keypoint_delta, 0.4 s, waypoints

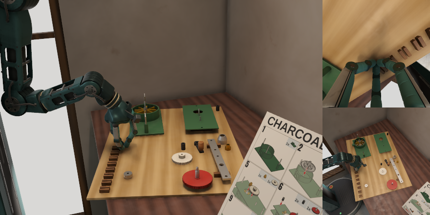R -161 536 1031, 2 100 0, -96 2 -29, 0, tips 0 -10 151, 9 5 152, -4 2 149. Base. Camera 562, -2 37 93, 100 5 0

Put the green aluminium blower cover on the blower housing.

R504503499495501498496500498t500502499i496497498m497501501
